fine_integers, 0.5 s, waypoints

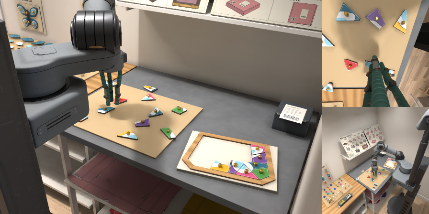R 455 117 75, -1 0 -100, -65 -76 1, 24. Base. Camera -350 -589 666, 74 45 -50, 52 -85 1
45464,11711,7458,29421,-10946,-126,2373,0,0,0

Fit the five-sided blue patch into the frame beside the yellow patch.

46226,16518,5014,29560,-10560,-126,2376,-1,2,0
